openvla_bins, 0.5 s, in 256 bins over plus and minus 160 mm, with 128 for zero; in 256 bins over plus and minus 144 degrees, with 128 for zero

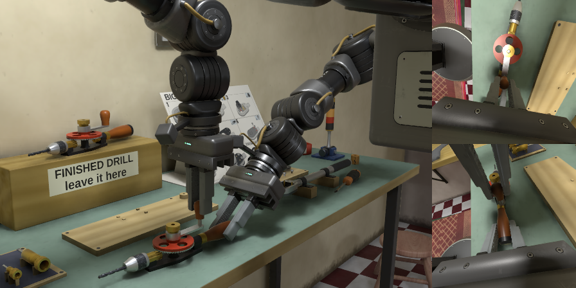R 13 149 796, -55 74 -39, -69 -14 71, 24. L -27 100 755, 0 98 21, -69 -15 71, 18. Camera 1033, 0 -98 -20

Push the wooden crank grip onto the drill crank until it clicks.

128 128 128 128 128 128 36 131 134 126 128 128 128 22
